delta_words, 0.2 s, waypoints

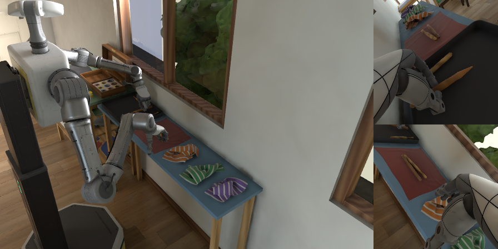R -130 1004 1306, 0 100 0, 45 0 90, 104, tips 9 -10 133, 25 112 135, 6 113 135, -11 113 131. L -246 1109 1808, 0 100 0, -57 0 82, 1, tips 18 -40 122, 19 -65 123, 7 -48 69, -11 -45 62. Base. Camera 1137, 1 56 83, 100 -3 0

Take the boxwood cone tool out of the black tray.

R right 0 tipaway 0t500500500i500500500m500500500r500500500 L right 2 up 23 near 8 ccw 4 close 1t500497499i501504499m500500500r500500500 B500500500
